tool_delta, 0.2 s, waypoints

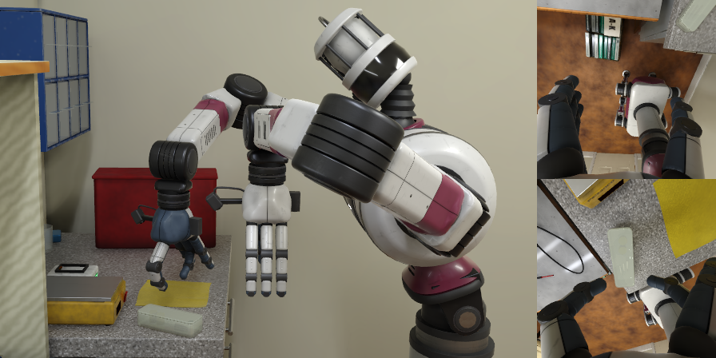R -169 425 1158, -1 100 0, 41 0 91, 54, tips 0 -37 133, 23 103 129, 0 35 135, -23 100 131. L 3 344 1003, 0 100 0, -4 0 100, 126, tips 0 76 145, 23 -74 147, 0 -74 147, -23 -74 147. Camera 516, 0 19 98, 100 -3 0

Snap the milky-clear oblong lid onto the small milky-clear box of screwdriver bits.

R468515442500500502501t500500500i500500500m500500500r500503497 L500500501500500500500
